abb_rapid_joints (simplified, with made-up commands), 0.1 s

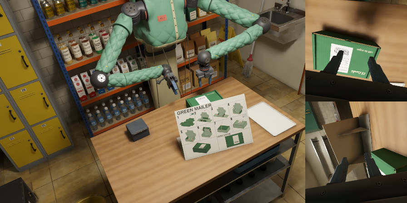R joints 56 46 -114 136 -34 -101 17, 533 -150 973, 96 -7 -26, -26 2 -97, 40. L joints 66 39 -91 123 64 -86 81, 558 61 961, 0 0 -100, 7 100 0, 60. Torso joints 852. Base. Camera 1893 -669 2058, -76 19 -62, 35 92 -15
T_ROB_R: MoveAbsJ [56.4,46.2,-114.1,135.6,-34.3,-101.1,16.6], v10, fine, tool0;
T_ROB_R: g_MoveTo 40.0;
T_ROB_L: MoveAbsJ [65.8,39.1,-91.5,123.5,64.4,-86.4,81.3], v10, fine, tool0;
T_ROB_L: g_MoveTo 59.7;
Set_torso [852.3];
Set_base [0.0,0.0,0.0];

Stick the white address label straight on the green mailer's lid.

T_ROB_R: MoveAbsJ [56.4,46.3,-114.0,135.5,-34.3,-101.0,16.7], v10, fine, tool0;
T_ROB_L: MoveAbsJ [67.0,43.4,-90.1,127.4,66.7,-87.6,80.4], v300, fine, tool0;
T_ROB_L: g_MoveTo 63.7;
